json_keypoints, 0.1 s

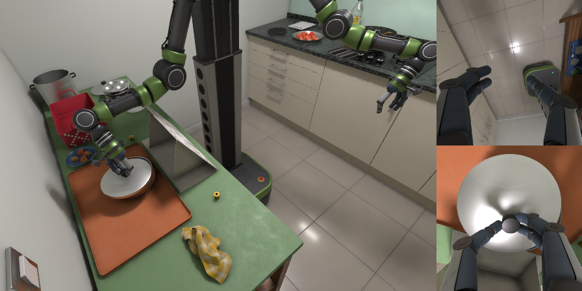R 183 -687 971, 0 0 -100, -88 -47 0, 21, tips 0 -19 144, 12 19 146, -12 20 146. L 631 358 1027, 0 0 -100, -31 -95 0, 60, tips 0 39 145, 12 -38 147, -12 -38 147. Base. Camera 907 -705 1627, -62 40 -67, 59 81 -6
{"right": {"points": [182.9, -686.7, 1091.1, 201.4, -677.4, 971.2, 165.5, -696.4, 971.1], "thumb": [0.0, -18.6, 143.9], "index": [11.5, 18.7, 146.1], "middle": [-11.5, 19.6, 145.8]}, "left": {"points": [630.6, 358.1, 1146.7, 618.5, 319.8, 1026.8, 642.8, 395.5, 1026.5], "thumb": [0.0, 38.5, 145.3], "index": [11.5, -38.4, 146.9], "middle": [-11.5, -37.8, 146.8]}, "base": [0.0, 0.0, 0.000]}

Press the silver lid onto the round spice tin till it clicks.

{"right": {"points": [182.9, -686.7, 1088.3, 194.8, -680.8, 968.3, 171.9, -692.9, 968.2], "thumb": [0.0, 6.7, 132.6], "index": [11.5, -4.2, 137.0], "middle": [-11.5, -3.3, 136.7]}, "left": {"points": [630.6, 358.1, 1146.7, 618.4, 319.4, 1026.9, 642.9, 395.6, 1026.5], "thumb": [0.0, 38.6, 145.3], "middle": [-11.5, -38.2, 146.8]}, "base": [0.1, 0.0, 0.000]}
